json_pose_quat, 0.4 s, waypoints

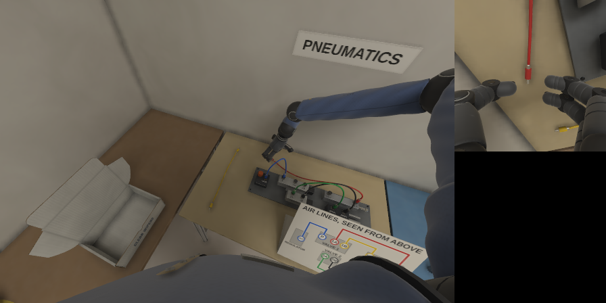R 767 -264 52, 9 8 -99, -65 76 0, 42, tips 0 -33 159, 15 31 160, -15 32 160. Base. Camera 133 -6 923, 60 1 -80, 2 -100 0
{"arm": {"position": [0.767, -0.264, 0.052], "rotation": [0.055, -0.349, 0.935, 0.022], "gripper": 0.042, "thumb": [0.000, -0.033, 0.159], "index": [0.015, 0.031, 0.160], "middle": [-0.015, 0.032, 0.160]}, "base": [0.000, 0.000, 0.000]}

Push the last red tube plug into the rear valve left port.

{"arm": {"position": [0.762, -0.275, 0.022], "gripper": 0.029, "thumb": [0.000, -0.026, 0.159], "index": [0.015, 0.025, 0.160], "middle": [-0.015, 0.024, 0.160]}}
